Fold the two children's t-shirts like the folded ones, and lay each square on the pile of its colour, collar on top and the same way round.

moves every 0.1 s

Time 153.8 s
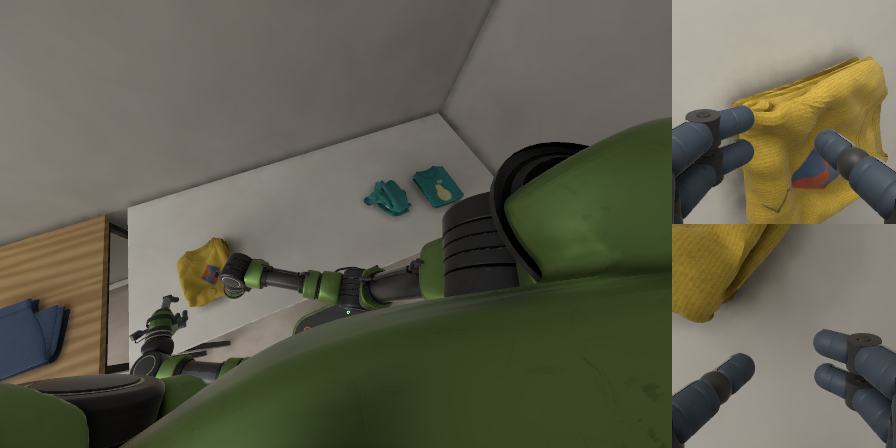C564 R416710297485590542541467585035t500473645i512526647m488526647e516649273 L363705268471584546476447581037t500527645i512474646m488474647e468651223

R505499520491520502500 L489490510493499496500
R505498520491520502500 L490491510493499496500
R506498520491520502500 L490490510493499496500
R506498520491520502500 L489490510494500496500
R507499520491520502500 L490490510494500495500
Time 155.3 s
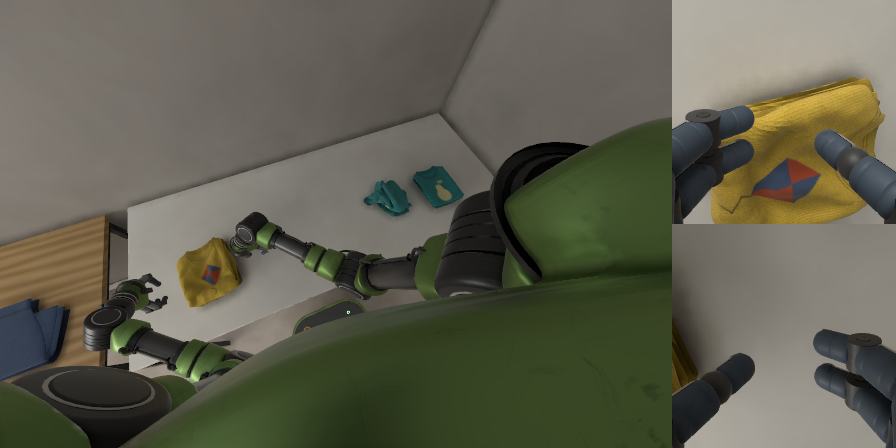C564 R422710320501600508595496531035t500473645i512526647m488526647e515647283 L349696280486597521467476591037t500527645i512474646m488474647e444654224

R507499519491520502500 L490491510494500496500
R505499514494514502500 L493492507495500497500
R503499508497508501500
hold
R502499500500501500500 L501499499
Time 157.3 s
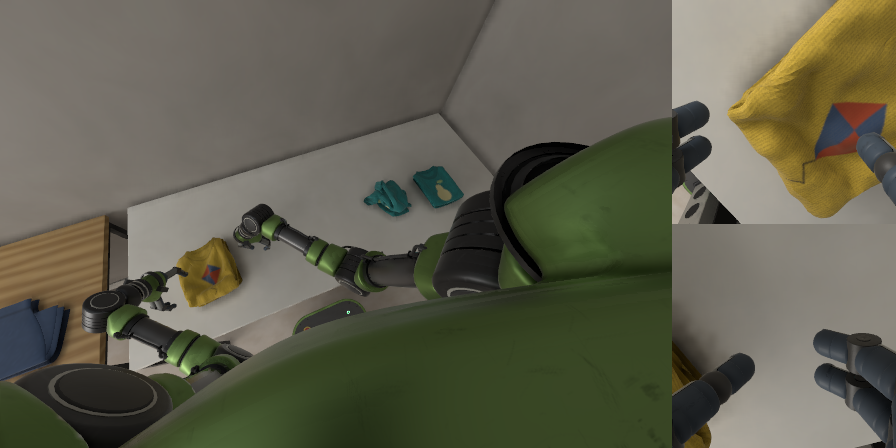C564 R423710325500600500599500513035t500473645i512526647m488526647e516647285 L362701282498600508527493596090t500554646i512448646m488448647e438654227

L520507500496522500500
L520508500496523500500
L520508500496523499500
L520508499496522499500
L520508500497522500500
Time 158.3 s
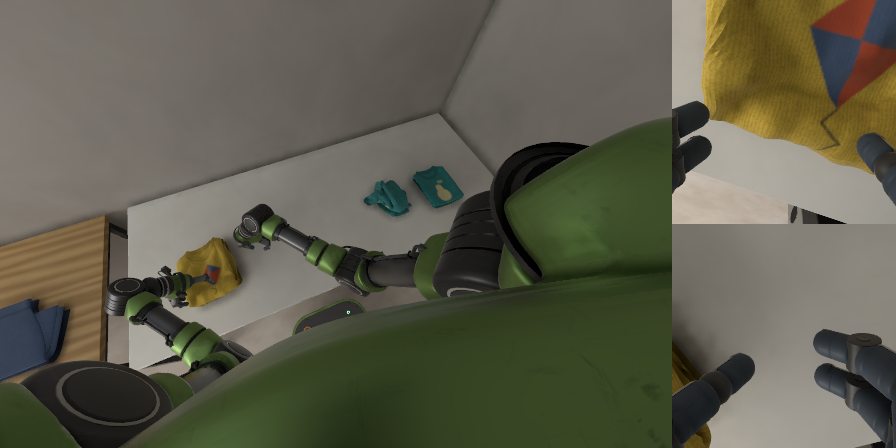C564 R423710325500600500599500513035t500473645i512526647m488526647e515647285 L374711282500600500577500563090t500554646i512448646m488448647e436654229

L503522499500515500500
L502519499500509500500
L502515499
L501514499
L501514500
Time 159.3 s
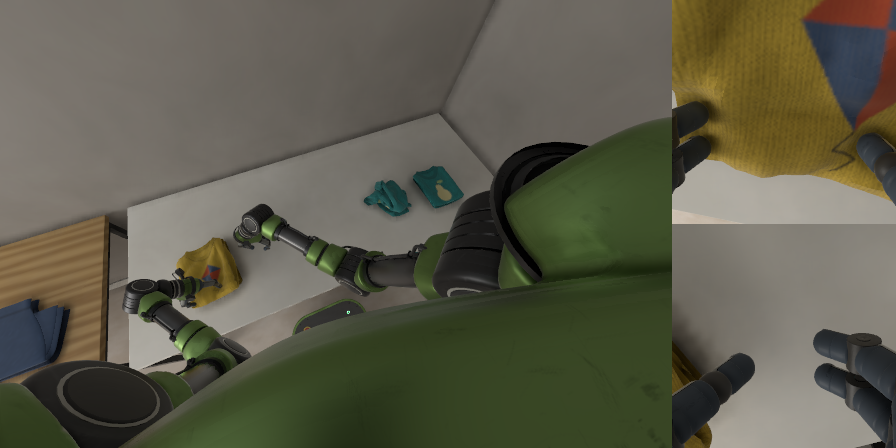C564 R423710325500600500599500513035t500473645i512526647m488526647e516647285 L374724282500600500584500555090t500554646i512447646m488448647e434653230

hold
Lm500499500
hold
Li500500501
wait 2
L501499499
L501491499
L501481499m500500499
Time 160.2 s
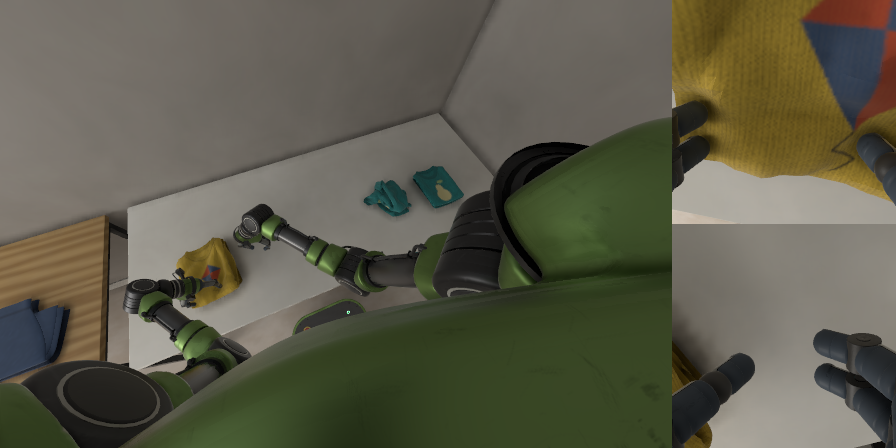C564 R423710325500600500599500513035t500473645i512526647m488526647e515647285 L374723282500600500584500555091t500554646i512447647m488447647e434653230

L501472499
L503469500
L510475505m500500501
L519484511m500500501
L526493516
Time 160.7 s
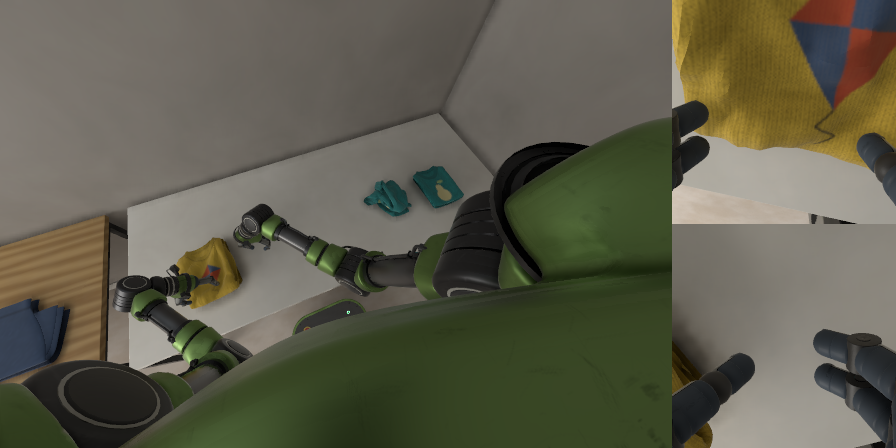C564 R423710325500600500599500513035t500473645i512526647m488526647e516647285 L376714283500600500584500555091t500554646i512447647m488447647e436653229

L529498518
L524503514
L516508509
L509513504
L504516502
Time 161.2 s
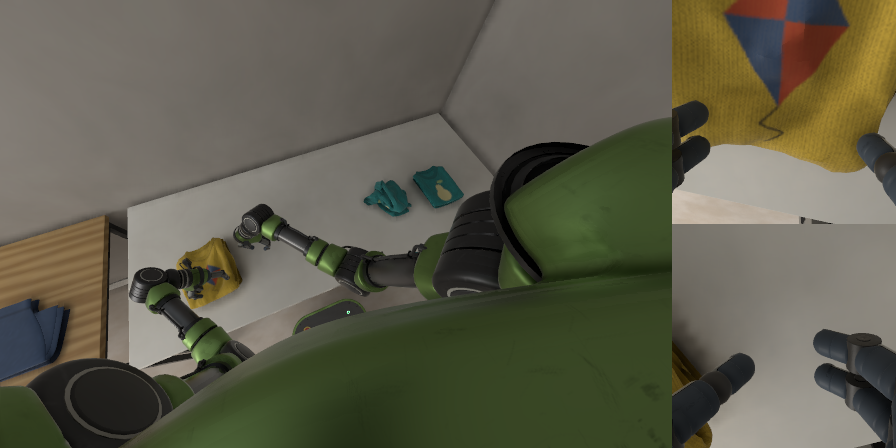C564 R423710325500600500599500513035t500473645i512526647m488526647e515647285 L384715288500600500584500555090t500554646i512447647m488447647e439654228

L503517501
L502516500
L502516500
L502516500
hold
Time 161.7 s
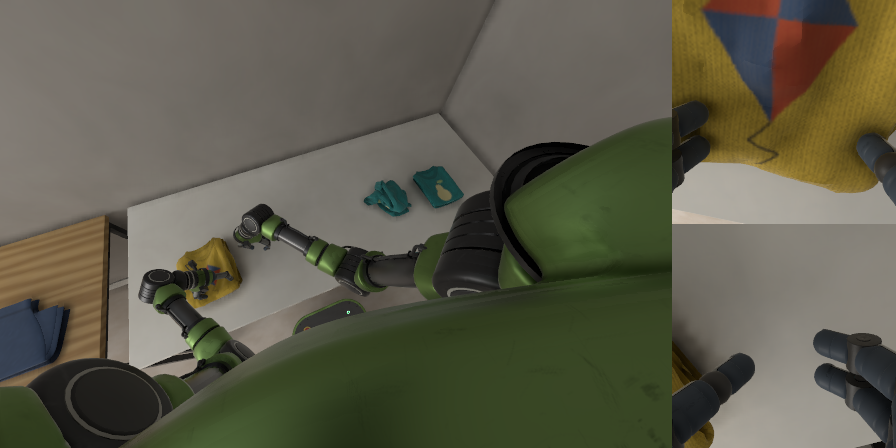C564 R423710325500600500599500513035t500473645i512526647m488526647e515647285 L385722289500600500584500555090t500554646i512447647m488447647e439654228

hold
L501502499
Li500500499
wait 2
L501500500
L501495500
L501486500i500501500
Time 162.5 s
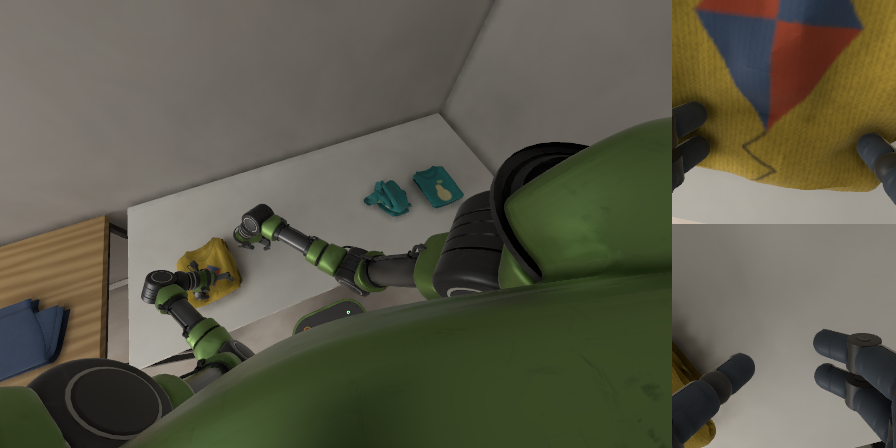C564 R423710325500600500599500513035t500473645i512526647m488526647e515647285 L385724289500600500584500555091t500554646i512447646m488447647e439654228

L501477500
L501472500
L497471501500497500500
L489472503500490500500
L480473505500484500500
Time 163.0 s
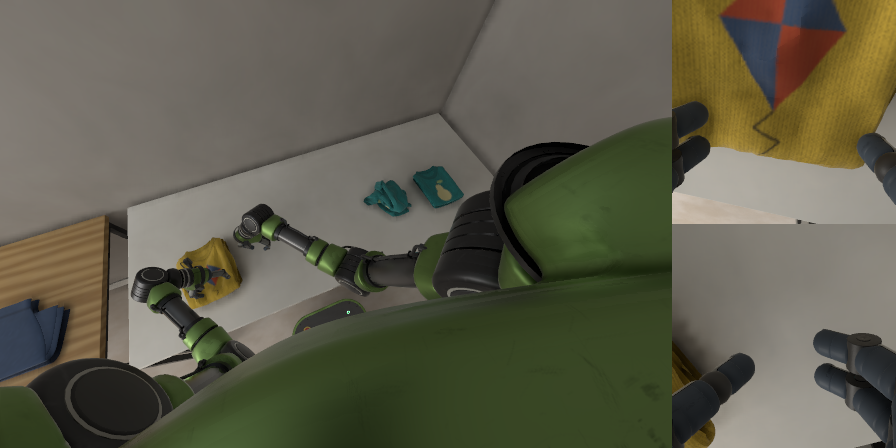C564 R423710325500600500599500513035t500473645i512526647m488526647e515647285 L384715289500600500583500556090t500554646i512447646m488447647e439654228

L474473506500480500500
L472473507500479500500
L471473507500478500500
L472474507500478500500
L472473507500478500500
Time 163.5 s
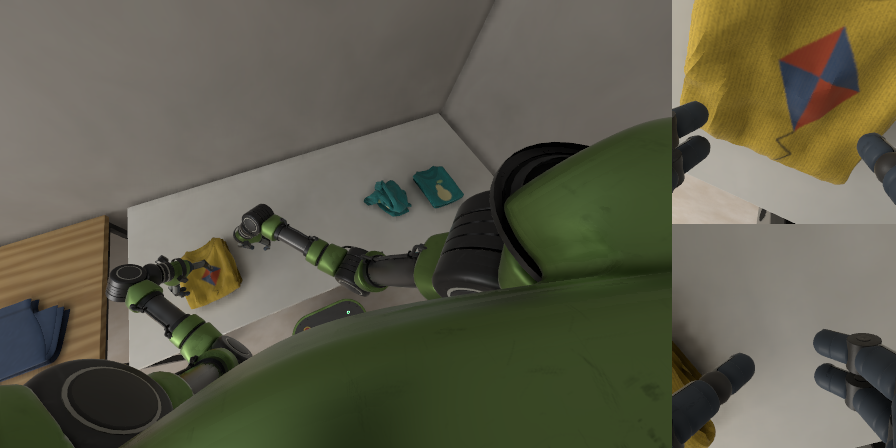C564 R423710325500600500599500513035t500473645i512526647m488526647e516647285 L373704292500600500563500578090t500554646i512447646m488447647e434653231

L472473506500478500500
L472473507500478501500
L477478505500481501500
L485485503
hold
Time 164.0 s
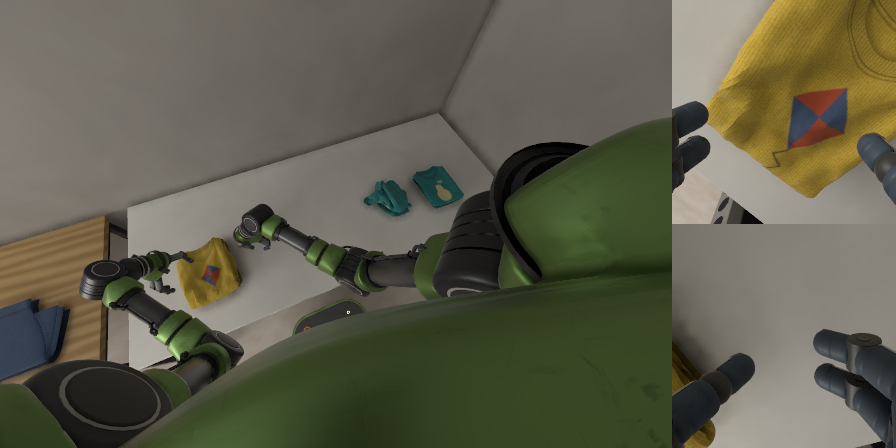C564 R423710325500600500599500513035t500473645i512526647m488526647e516647284 L362695295500600500540500592090t500554646i512447646m488447647e429652234

L499497500
hold
hold
B501497500
B503489500
B505476500
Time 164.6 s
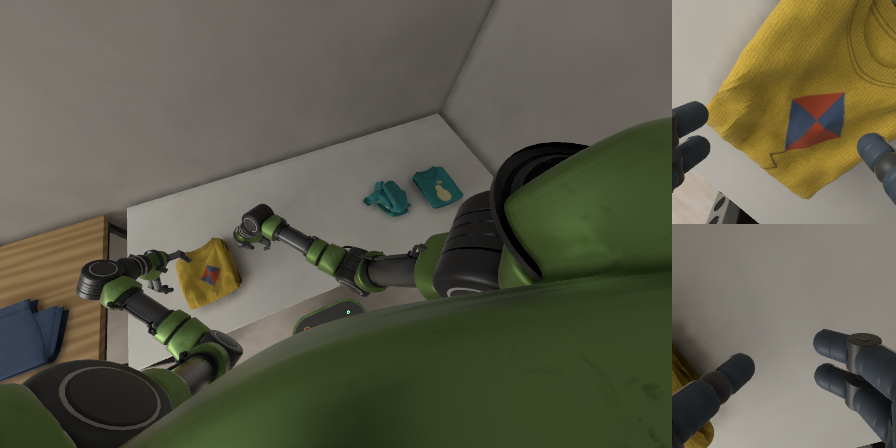C564 R424710326501600500599499513035t500473645i512526647m488526647e517647285 L362695295500600500538500592090t500554646i512447646m488447647e429652235

L504498502500500500500 B508463499
B510452499
B512443499
B514437499
B515434499
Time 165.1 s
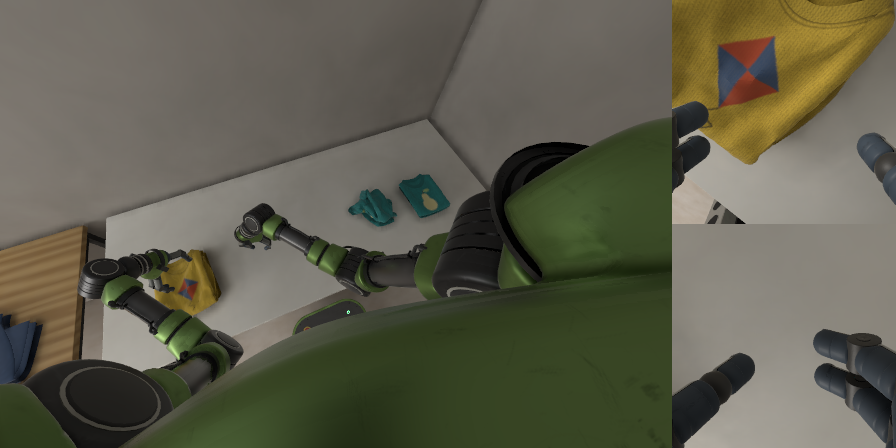C564 R424710326500600500599500513035t500473645i512526647m488526647e516647285 L362694295500600500538500592090t500554646i512447646m488447647e428652234

B514435499
L499500498 B513438499
B512443499
R500499498 B511450499
B509460499
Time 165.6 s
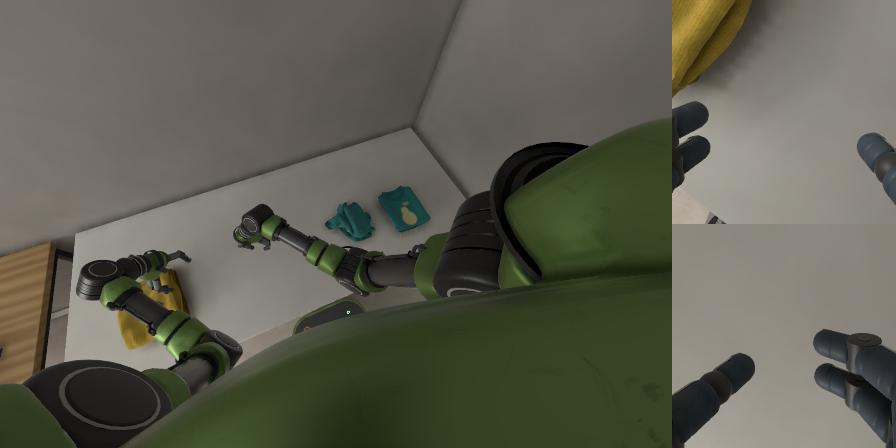C565 R423709325500600500599500513035t500473645i512526647m488526647e515647284 L361694294500600500538500592090t500554646i512447646m488447647e427652233

B506472499
B503486500
hold
hold
hold
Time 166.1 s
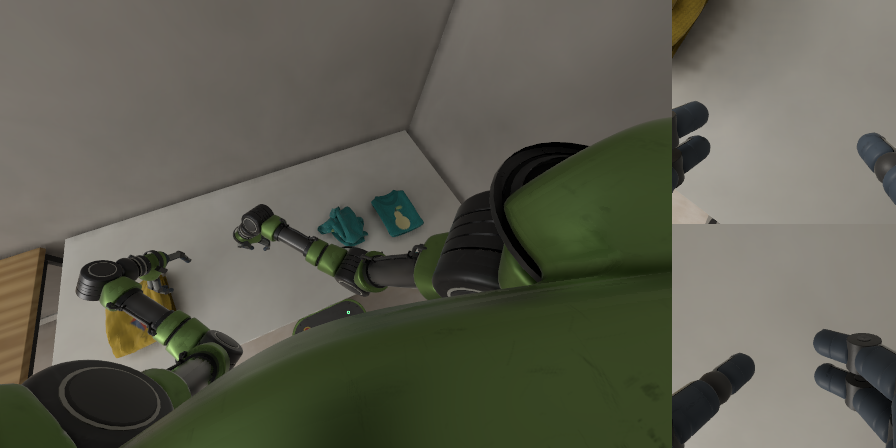C565 R422709325500600500599500513035t500473645i512526647m488526647e514647284 L361694294500600500538500592090t500554646i512447646m488447647e427652233

hold
hold
R506499502 L507498503 B500500500
R517496503500497500500 L520500510500498500500
R529492504500493500500 L536501518500496500500
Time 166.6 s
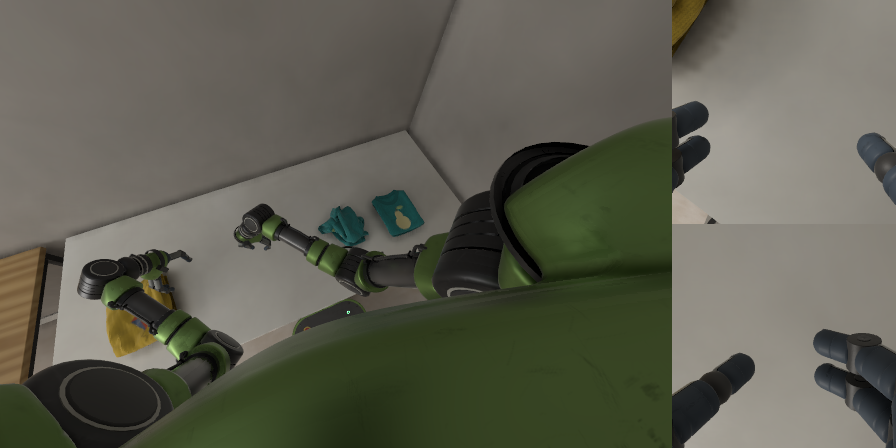C564 R424709325500600500599500514035t500473645i512526647m488526647e516647284 L363695295500600500538500593090t500554646i512447646m488447647e428652233

R540490506500490500500 L551502526500494500500
R547488509500489501500 L559501530500494501500
R550489510500489500500 L563502532500493501500
R550489510500489500500 L563502532500493500500
R549489509500489500500 L562502532501493500500
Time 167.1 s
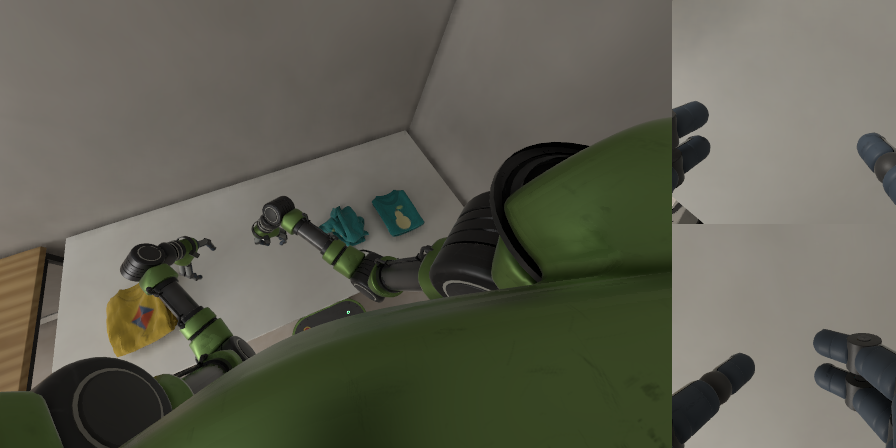C564 R441705329500600500596500527035t500473645i512526647m488526647e527651281 L384696307499600499530501595090t500554646i512447646m488447647e439654230

R548489509500489500500 L560502532501494500500
R548488509500489500500 L560503532501494500500
R548489509500489499500 L560502532501494499500
R548493509501489498500 L560505533501494497500
R548497509502490496500 L559507534502495494500
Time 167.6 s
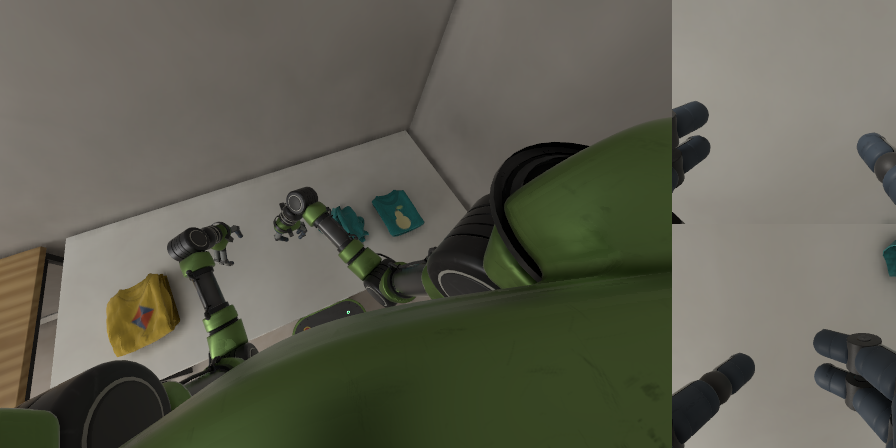C564 R458702332499600500592501540035t500473645i512526647m488526647e536653278 L405697319500600500522501597090t500554646i512447646m488447647e443654227

R548501509502490495500 L558509535503496492500
R547502509503490494500 L557510535504497491500
R547503509503490494500 L556510535504497491500
R547503509504490494500 L556510535504497491500
R548502509504490494500 L556510535504497491500
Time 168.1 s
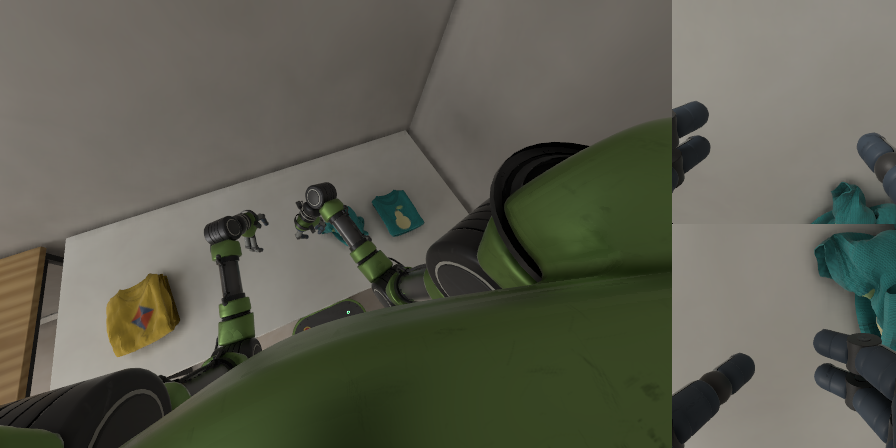C564 R476702336505600504585493552035t500473645i512526647m488526647e541654274 L428701333510599503517495598090t500554646i512447646m488447647e442654231

R548503508503490494500 L557511534504497491500
R548502508503489494500 L557510535504497491500
R545503507503490494500 L554510533504497491500
R533502505 L539507524504498493500
L523504513
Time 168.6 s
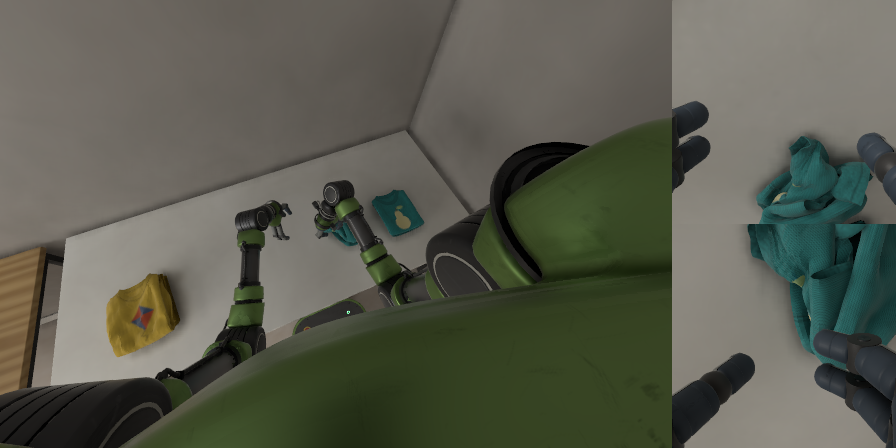C564 R495703340511599510576485563035t500473645i512526647m488526647e544654270 L450705347521597508512489599090t500554646i512447646m488447647e443653239

R507500501
hold
R500499499
hold
hold
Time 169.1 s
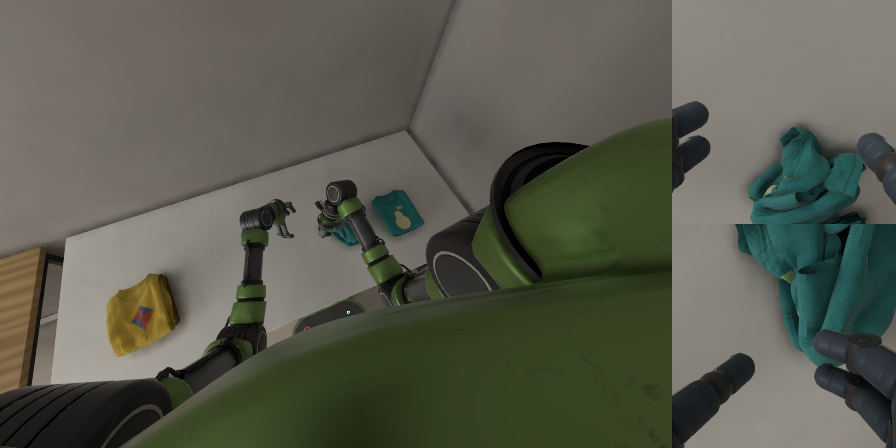C564 R498703341513599511575483564035t500473645i512526647m488526647e544654270 L454706349523597510511487599090t500554646i512447646m488447647e443653240

hold
R499500498 L499499498
L498499498
hold
hold
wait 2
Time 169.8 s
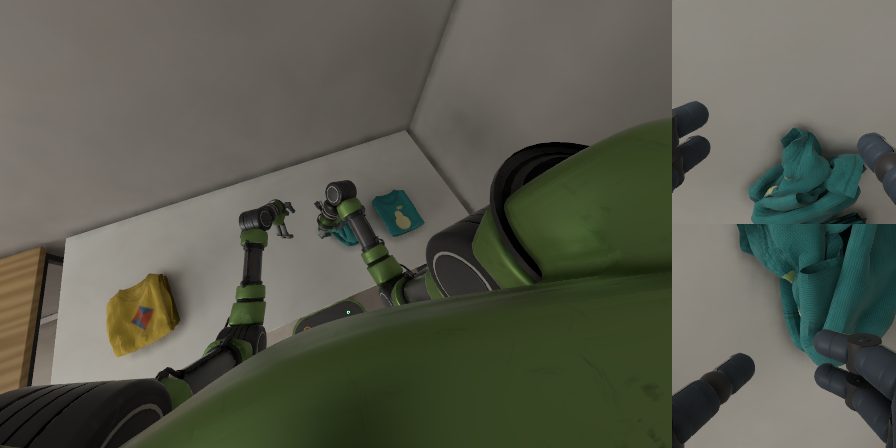C564 R498704340513599511575483564035t500473645i512526647m488526647e544654270 L453706349523597510511487599090t500554646i512447646m488447647e443653239

R505498494501501500500 L507503501499502502500t500492500i500510501m500508500
R510496490501502500500 L514506504499504503500t500488500i500513501m500511500
R515494485501503500500 L520509506499505505500t500488500i500513500m500511500
R516493484501504501500 L521510507499506505500t500488500i500512500m500511500
R517494483500504501500 L522510507499506506500t500489500i500510500m500512500
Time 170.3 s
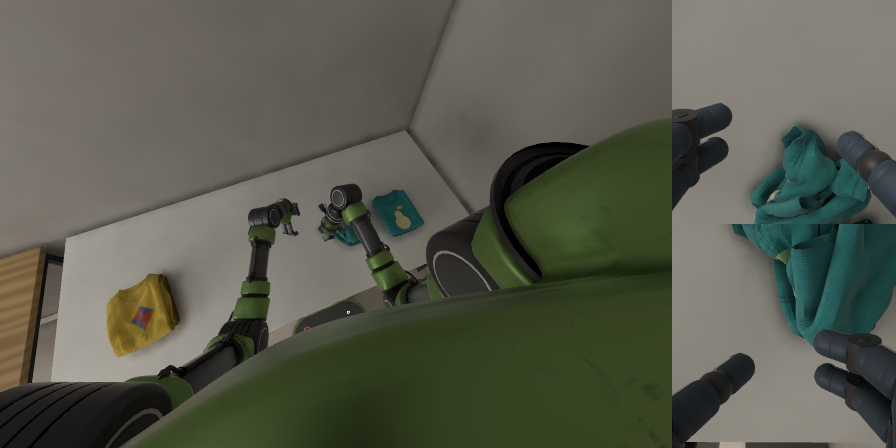C564 R502702336513599511577483562035t500473645i512526647m488526647e547654265 L459709351519598508517489598062t500540646i512462647m488460647e444652242

R516494483500505501500 L522510507499507506500t500495500i500505500m500505500
R516494483500505500500 L522510507499507506500t500495500i500504500m500505500
R516494483501505500500 L522510507499507505500
R516494484501504500500 L521510506499507505500t500492499i500506499m500506499
R516494483501504500500 L521510506499506505500t500498500i500502500m500502500
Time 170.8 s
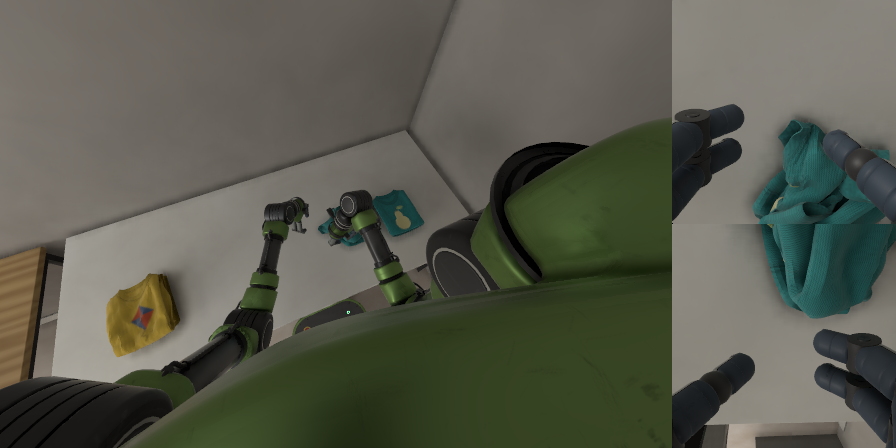C564 R508700331513599511580483557035t500473645i512526647m488526647e550653257 L466713354513599505526492596049t500533646i512468647m488467647e446651248

R515494485501504500500 L521511506499506505500t500501500i500501500m500501500
R514495486 L520511506499505505500t500503500i500498500
R512497490500502500500 L517512505499505505500
R510498494 L514513504i500499500
R509499497 L512513504499503503500
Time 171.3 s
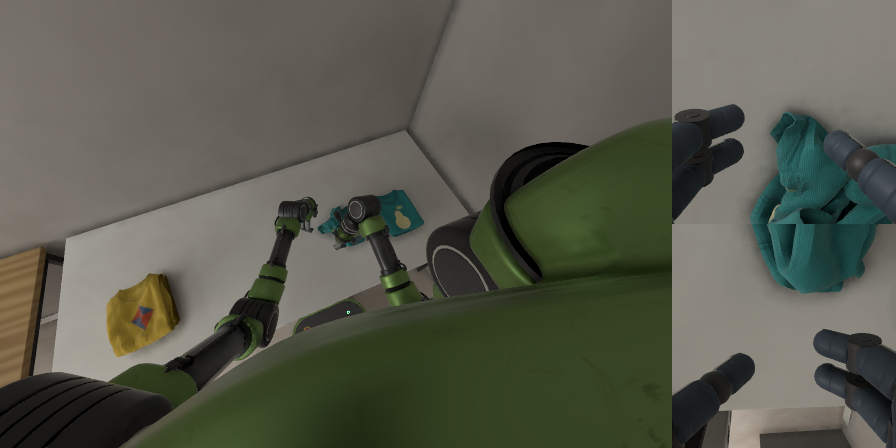C564 R513698326513599511583483554035t500473645i512526647m488526647e552652250 L474718356506600502533496594049t500533645i512468646m488468647e449649254

R508499499 L511514503499502503500
R508500499 L511513504499502504500
R508500498 L511514503499502504500
R508500498 L511514503499502504500
R508499498 L511513503499502503500
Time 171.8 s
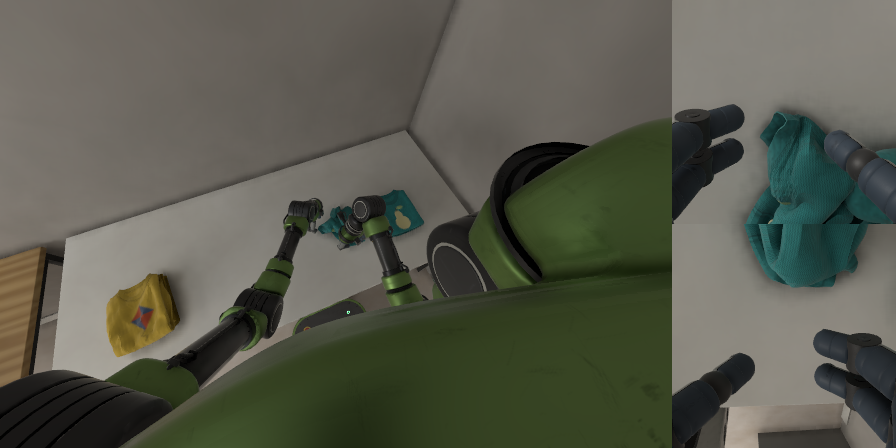C564 R516699326513599511583483554035t500473645i512526647m488526647e552652248 L478724358501600500536500593049t500533645i512468646m488468647e452647259

L508509502
L504504501500501501500
hold
hold
hold
L501504499
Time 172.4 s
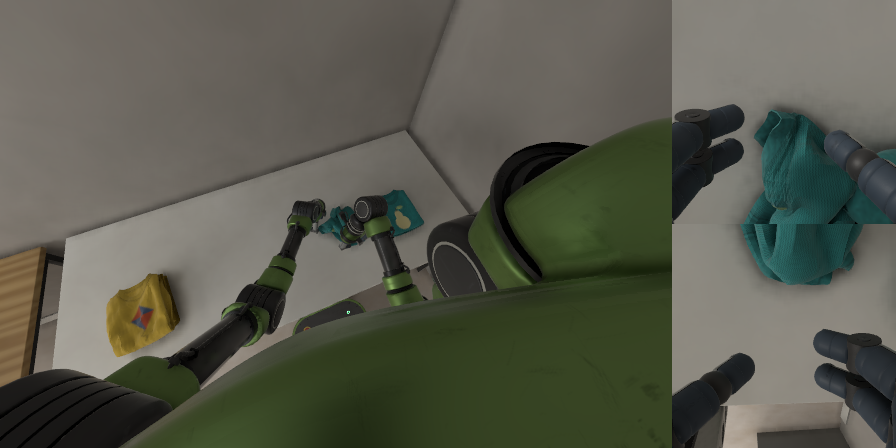C564 R517698326513599511583483554035t500473645i512526647m488526647e552652248 L480726359499600500537500593049t500533645i512468646m488468647e453646262

L502509499
L502513499
L502514498
L503514498
L503515498
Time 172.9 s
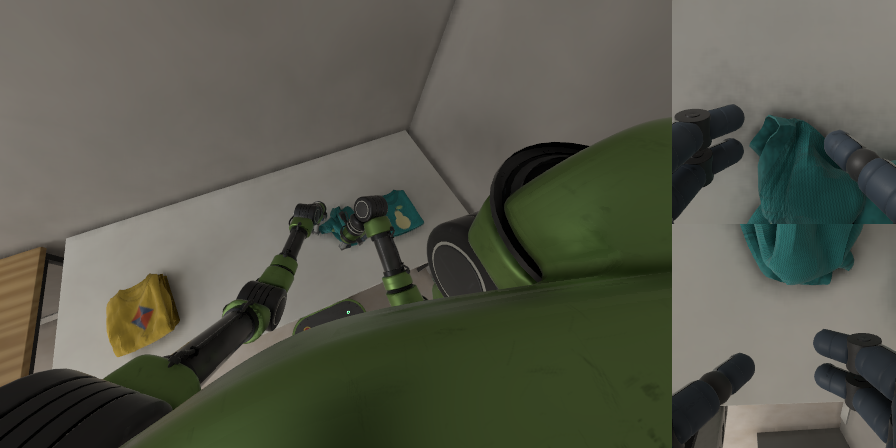C564 R517698326513599511583483554035t500473645i512526647m488526647e552652248 L480730358499600500537500593049t500533645i512468646m488468647e454645263

L503515498
L503514498
L502510499
L501505499
hold
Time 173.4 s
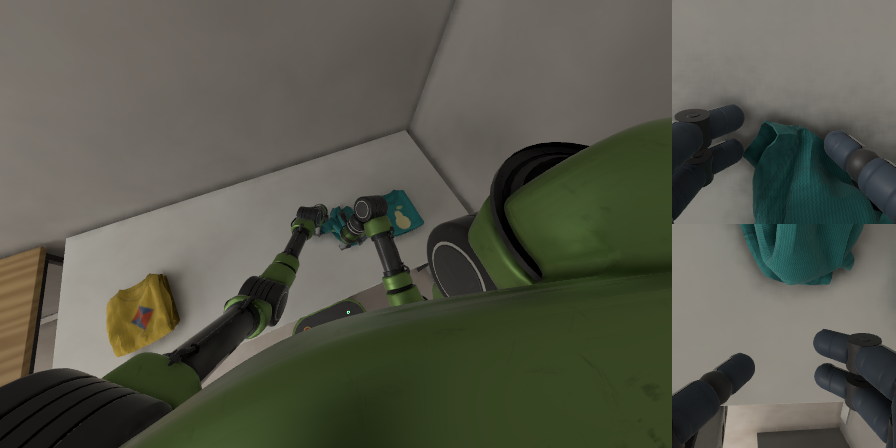C564 R517698326513599511583483554035t500473645i512526647m488526647e552652248 L482735358499600500537500593049t500533645i512468646m488468647e455643266

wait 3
Lt500495500i500505500m500505500
hold
Li500505500m500505500
Lt500495500i500505500m500505500
Lt500495500i500505500m500505500
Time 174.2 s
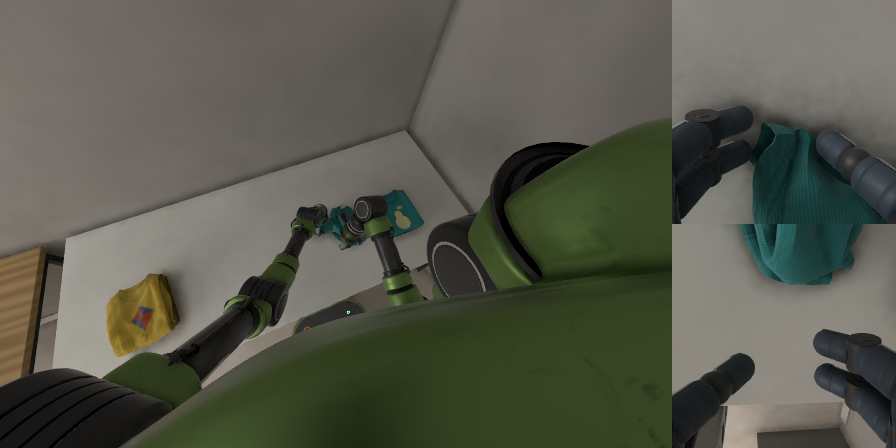C564 R517698326513599511583483554035t500473645i512526647m488526647e552652248 L482735358499600500537500593039t500528645i512473646m488473647e455643266

Li500505500m500505500
Lt500495500i500505500m500505500
Lt500495500i500505500m500505500
Li500505500m500505500
Lt500495500i500505500m500505500
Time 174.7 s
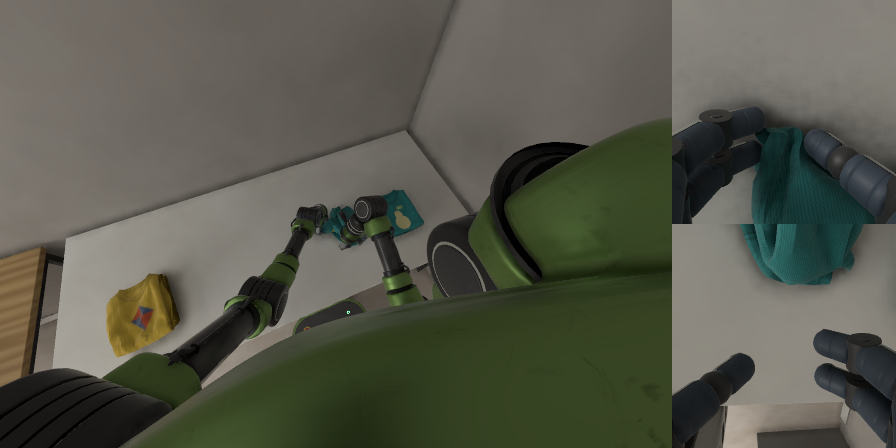C564 R517698326513599511583483554035t500473645i512526647m488526647e552652248 L482735358499600500537500593024t500521645i512480646m488480647e455643266

Lt500495500i500505500m500505500
Li500505500m500505500
Lt500495500i500505500m500506500
Lt500495500i500505500m500506500
Lt500495500i500505500m500506500
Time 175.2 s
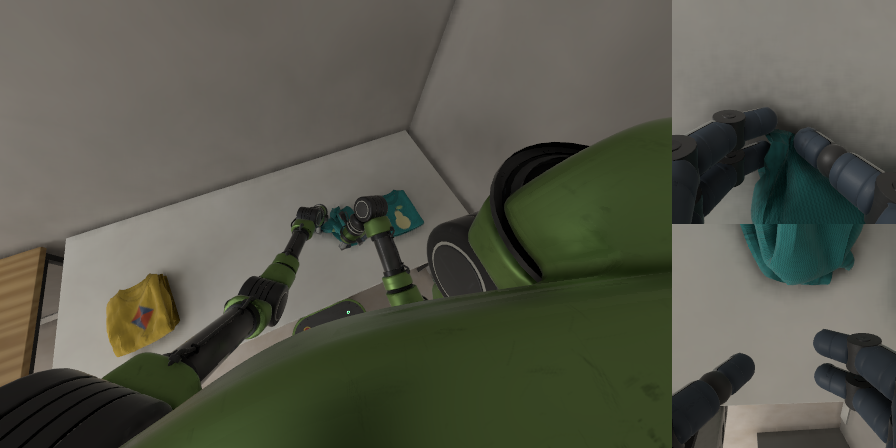C564 R517698326513599511583483554035t500473645i512526647m488526647e552652248 L482735358499600500537500593010t500514645i512488647m488488647e455643266

Lt500495500i500505500m500506500
Lt500495500i500505500m500506499
Lt500495500i500505500m500507499
Lt500495500i500505500m500506499
Lt500494500i500505500m500506500
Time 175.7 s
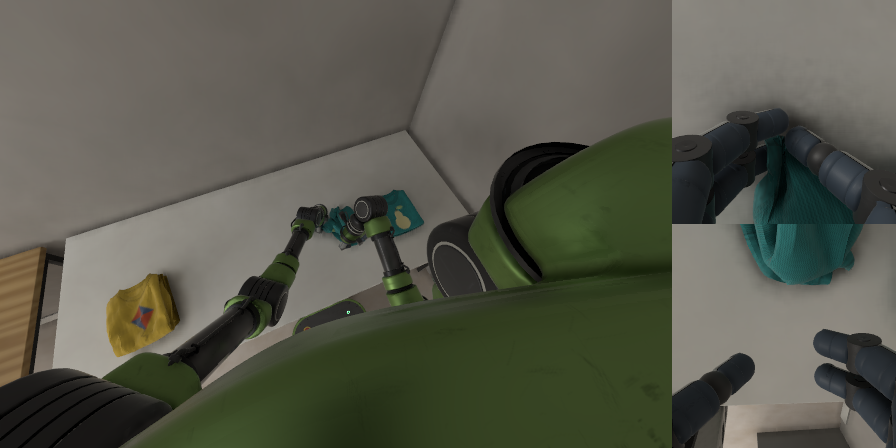C564 R517698326513599511583483554035t500473645i512526647m488526647e552652248 L482735358499600500537500593000t500509646i512494647m488493647e455643266

Lt500494499i500505500m500506499
Lt500493499i500505500m500507499
Lt500491496i500505498m500508496
Lt500482490i500512493m500516492
Lt500473483i500519489m500524487
Lt500472482i500520488m500525486
Lt500474484i500518490
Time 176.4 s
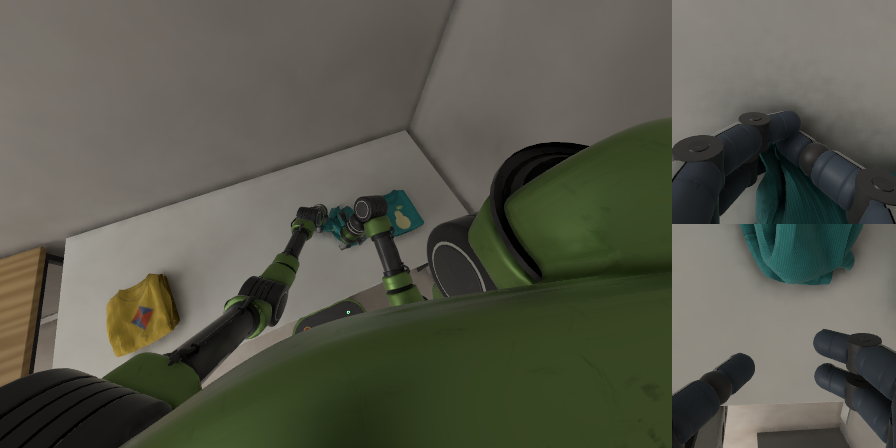C564 R517698326513599511583483554035t500473645i512526647m488526647e552652248 L482735358499600500537500593000t500504645i512501645m488495648e455643266

hold
Lm500525487
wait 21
L496490501
L492481503
L489473505
L487471505
L484472505500501499500
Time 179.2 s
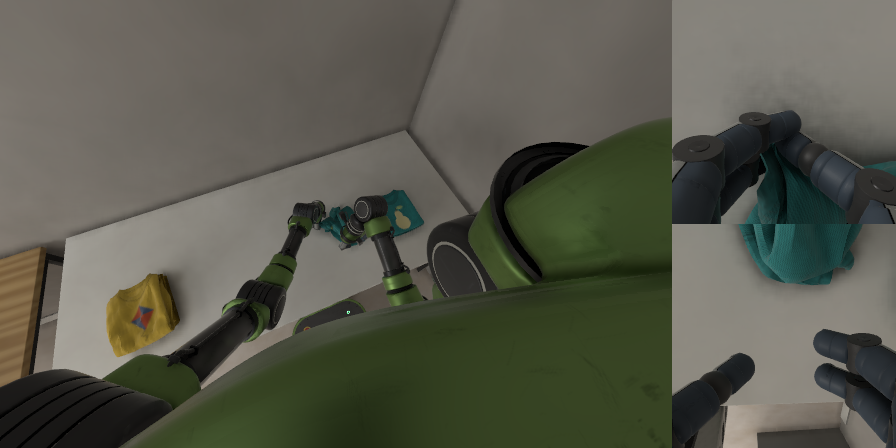C564 R517698326513599511583483554035t500473645i512526647m488526647e552652248 L479730359499600500537500593000t500503645i512501645m488495648e453645264

L481474505499502498500
L478477505499503497500
L475478506499504497500
L474480506499504496500
L473480506499504496500
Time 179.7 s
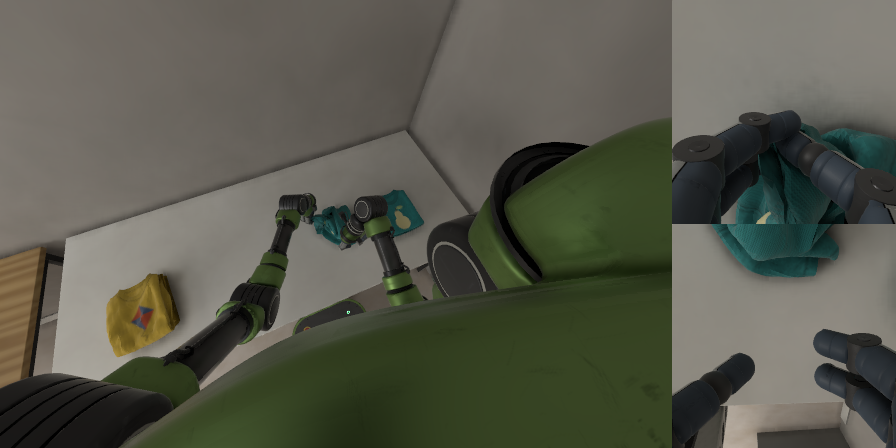C564 R517698326513599511583483554035t500473645i512526647m488526647e552652248 L472721362502600499540500592000t500503645i512501645m488495648e449645263

L473480506499504496500
L473480506499504496500
L473480506499504496500
L473481506498504496500
L473481506498504496500
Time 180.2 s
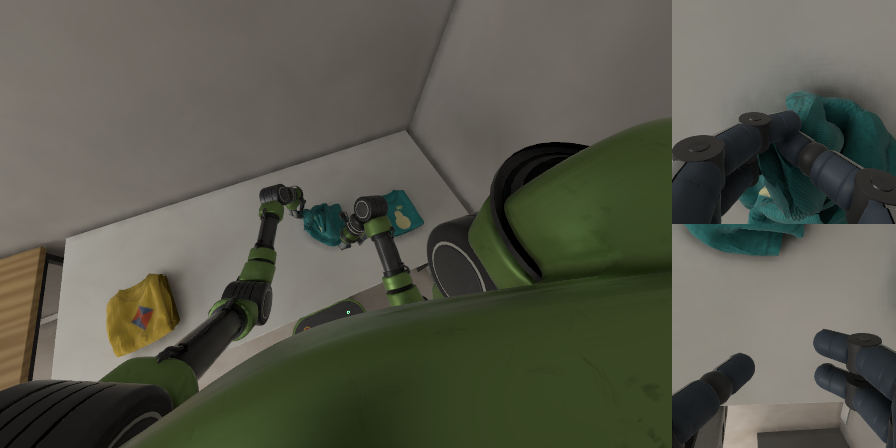C564 R517698326513599511583483554035t500473645i512526647m488526647e552652248 L460712365509600497546499589000t500503644i512501645m488495648e445645265

L472481505498504496500
L472481506499504496500
L473480506499504496500
L473481506499504496500
L475481505499504497500
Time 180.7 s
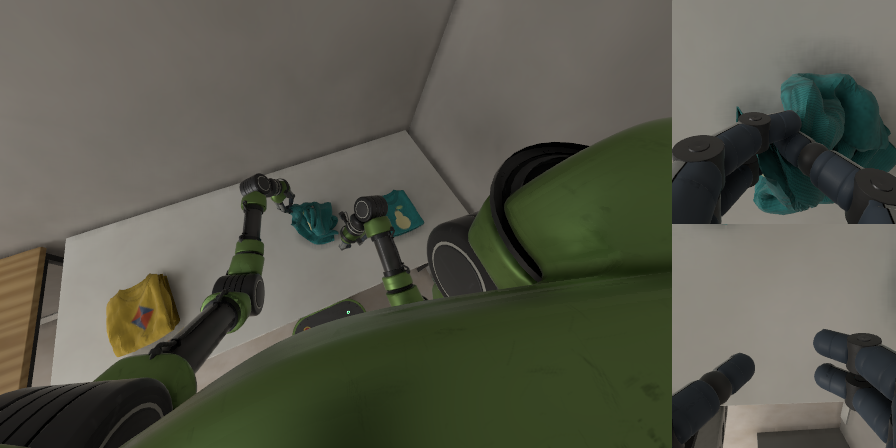C564 R518698326513599511583483554035t500473645i512526647m488526647e552652248 L450705367514599494550498586000t500503644i512501645m488495648e440642269

L481486503499503498500
L490492501
L496496500500501499500
hold
hold
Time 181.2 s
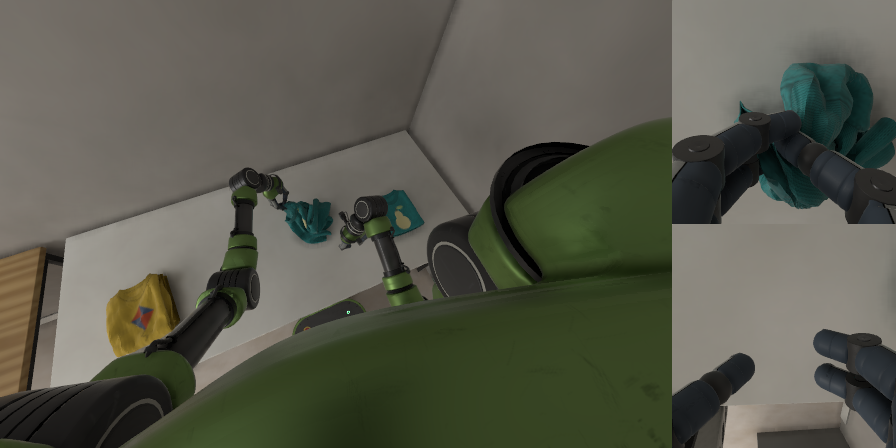C564 R518698326513599511583483554035t500473645i512526647m488526647e552652248 L445702368516599493553497585000t500503644i512501645m488495648e438641271

L500499499
hold
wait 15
R482501503503501502500
R464502506506501503500
R448503509508501504500
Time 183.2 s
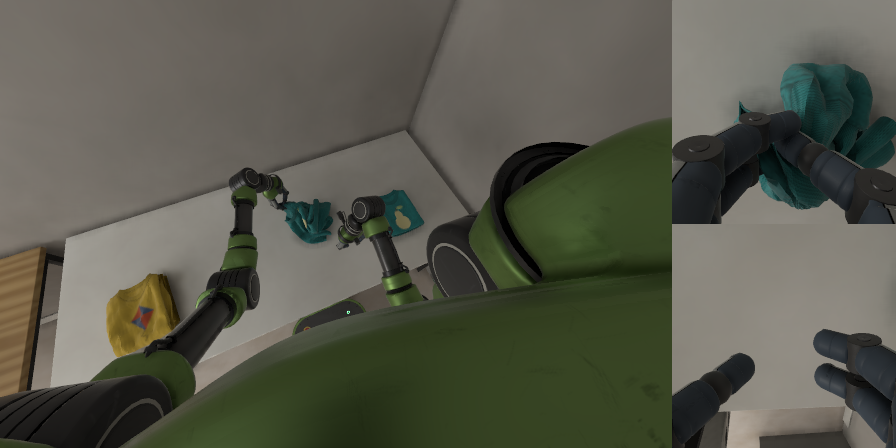C564 R515699326512598512583483553035t500473645i512526647m488526647e553652249 L445702368516599493553497585000t500503644i512501645m488495648e438641271

R441503510509500504500
R439503510509501505500
R439503510509501505500
R440503510509501506500
R441504509509500506500
